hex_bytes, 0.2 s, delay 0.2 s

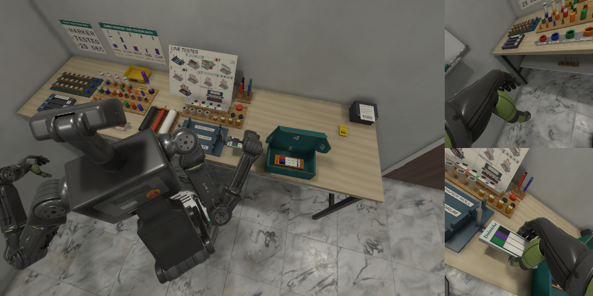R 97 874 516, -11 99 8, 25 -5 97, 51, tips 15 14 124, 21 80 125, 4 80 125, -13 80 121, -27 78 109. L -846 847 378, 9 99 11, 52 5 -85, 67, tips 15 -6 125, 21 -88 125, 4 -88 125, -13 -88 121, -27 -90 109. Base. Camera 1783, -2 87 49, 100 2 0

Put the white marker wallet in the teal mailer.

6636A67387F97ED7FB9F98008008008008008008008008008008008008008008007FB8008028008008004E0800800800800800800800800800800800800800800800800800800
